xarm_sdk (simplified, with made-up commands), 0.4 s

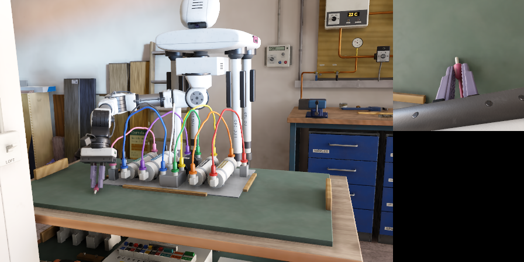R 809 -164 40, 38 10 -92, 26 -96 0, 13. Base. Camera 1785 527 429, -93 -32 -18, -32 95 -2
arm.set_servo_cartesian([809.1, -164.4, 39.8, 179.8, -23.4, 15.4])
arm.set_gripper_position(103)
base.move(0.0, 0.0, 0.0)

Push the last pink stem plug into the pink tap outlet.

arm.set_servo_cartesian([806.3, -164.8, 58.2, 180.3, -19.3, 11.8])
arm.set_gripper_position(0)
